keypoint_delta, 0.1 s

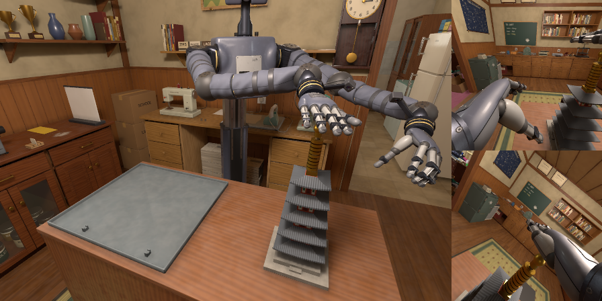R 213 205 450, -6 88 -46, -10 -47 -88, 30, tips 56 103 74, 27 142 98, 4 154 101, -18 145 97, -40 123 85. L 420 287 490, -67 71 -21, -1 28 96, 96, tips 15 12 123, 21 -106 124, 4 -106 125, -13 -107 122, -28 -104 102. Base. Camera 580, -1 42 91, 100 1 0

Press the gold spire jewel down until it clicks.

R500515500500497495501501503t499501501i500501498m500500501r500499501l500500500 L500500500 B500500500
